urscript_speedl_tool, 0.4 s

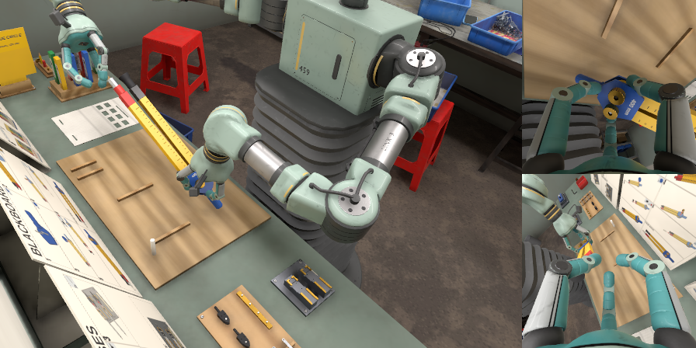R -325 498 835, 44 61 -66, -70 69 18, 25, tips 0 -21 147, 17 10 146, -17 10 146. L -69 693 713, -20 94 27, -97 -15 -19, 51, tips 0 37 146, 16 -13 145, -40 -18 146. Base. Camera 1586, 7 67 74, 100 -10 0

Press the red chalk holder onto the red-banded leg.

speedl(in_tool([0.000, 0.000, 0.000, 0.00, 0.00, 0.00]), a=5) # right
rq_move(209) # right
set_thumb([0.000, 0.003, -0.003]) # right
set_index([0.000, 0.000, 0.000]) # right
set_middle([0.000, 0.000, 0.000]) # right
speedl(in_tool([-0.016, -0.039, 0.045, -0.02, 0.00, -0.04]), a=5) # left
rq_move(191) # left
set_thumb([0.000, 0.000, 0.000]) # left
set_index([-0.003, -0.003, -0.001]) # left
set_middle([0.000, 0.000, 0.000]) # left
set_base([0.000, 0.000, 0.000])
